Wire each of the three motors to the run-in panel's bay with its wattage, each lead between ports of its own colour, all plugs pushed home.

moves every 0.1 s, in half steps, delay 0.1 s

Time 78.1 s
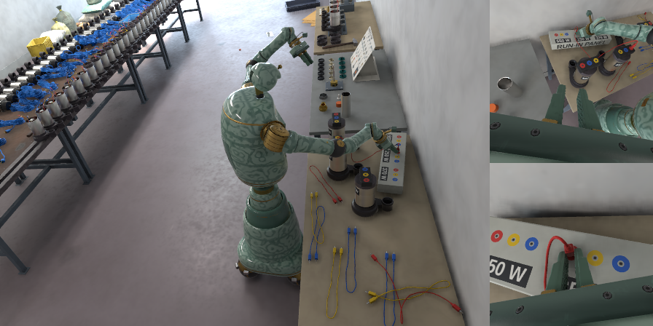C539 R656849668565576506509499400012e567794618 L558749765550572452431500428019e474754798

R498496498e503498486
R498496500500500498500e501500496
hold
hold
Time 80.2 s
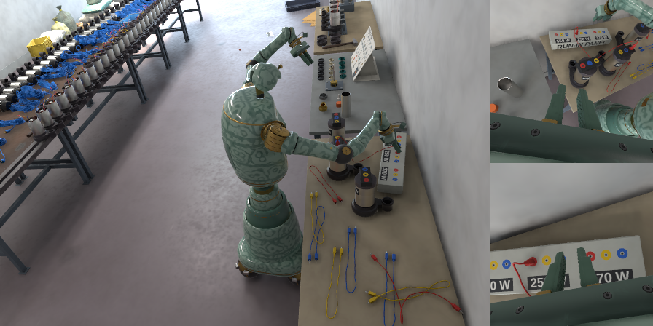C539 R651824635542590488471500404020e572786596 L559749765550572452431500428019e474754798

R503476429507526518500
R502484447504520513500
R500490467503512507500
hold
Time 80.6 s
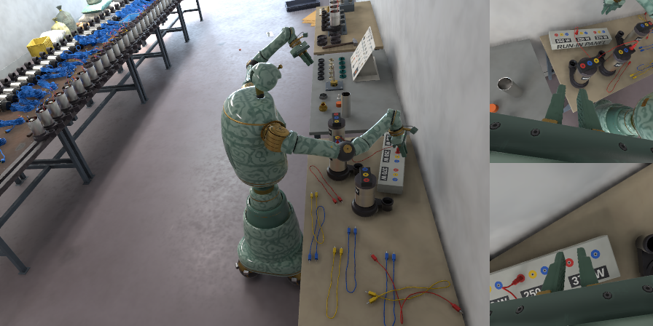C539 R652820622529595485455500411020e573782595 L559749765550572452431500428019e474754798

R499498496
R500498500
hold
hold
hold
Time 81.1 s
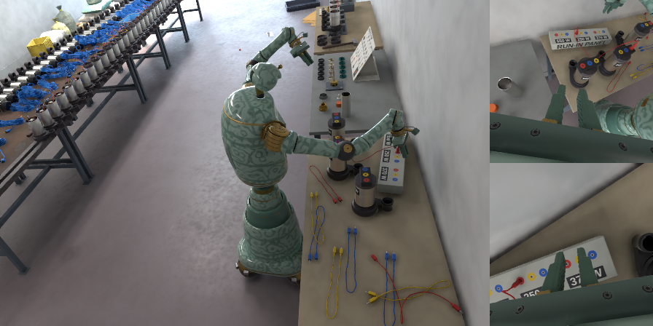C539 R652820620528595486454500411020e573781594 L559749765550572452431500428019e474754798

B500500499
B497501490
B492503473
B488506455
B485508443
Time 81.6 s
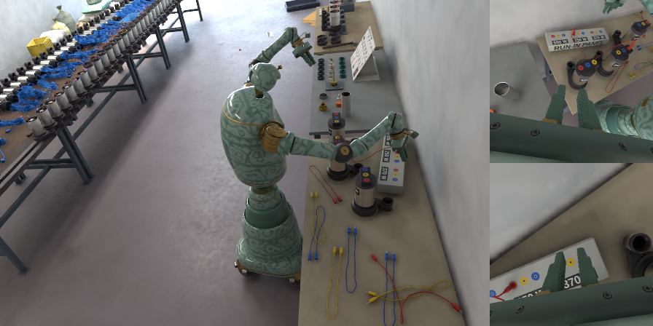C539 R645820607527595483447500415020e565781587 L563750759546572448426500433019e481754798

B483508439
B484507442
B487506454
B491504469
